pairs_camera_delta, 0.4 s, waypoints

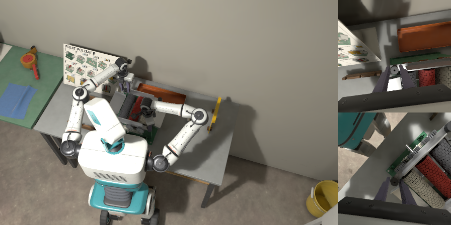R -125 90 1912, -1 52 85, -31 -81 49, 34. L -289 -153 2058, -3 52 85, 96 26 -13, 34. Base. Camera 1832, 2 -52 -85

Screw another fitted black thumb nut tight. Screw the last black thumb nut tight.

R: position x=+0 y=+0 z=-1 rotation rx=+0.5 ry=-25.3 rz=-41.5 grip=-1 | L: position x=+0 y=+0 z=+0 rotation rx=+1.1 ry=-24.7 rz=-41.2 | base forward=+0 left=+0 turn_left=+0.0
